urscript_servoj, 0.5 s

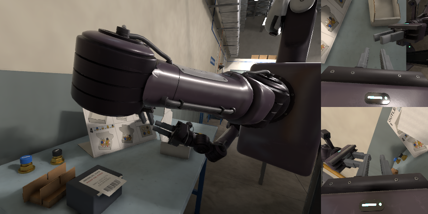R joints 45 21 -102 109 59 -11 -92, 441 151 185, 69 66 30, 55 -21 -81, 26. L joints 111 76 -95 119 -70 28 -108, 442 203 215, 14 -53 -83, -95 -31 3, 26. Torso joints 739. Base. Camera -32 621 391, 69 -70 -18, -70 -71 8
servoj([0.7908, 0.3700, -1.7870, 1.8961, 1.0233, -0.1985, -1.6048]) # right
rq_move(195) # right
servoj([1.9458, 1.3193, -1.6511, 2.0817, -1.2188, 0.4883, -1.8854]) # left
rq_move(194) # left
set_torso([0.739])
set_base([0.000, 0.000, 0.0000])

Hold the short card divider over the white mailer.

servoj([0.7682, 0.2261, -1.7495, 1.7659, 1.0843, -0.0930, -1.5043]) # right
servoj([1.8636, 1.3286, -1.7116, 1.7283, -1.2278, 0.5074, -2.2002]) # left
set_base([0.000, 0.000, 0.0001])
